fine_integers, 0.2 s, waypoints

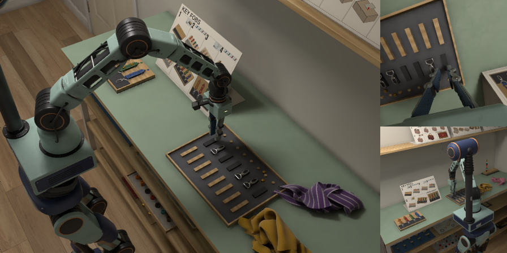R 550 -167 913, -1 1 -100, 0 100 1, 21. Base. Camera -196 -1124 2211, 38 58 -72, 83 -55 0
54963,-16692,91343,12,-31340,-112,2104,0,0,0

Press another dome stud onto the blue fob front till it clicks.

55772,-22047,91043,2,-31373,-42,2104,0,0,0
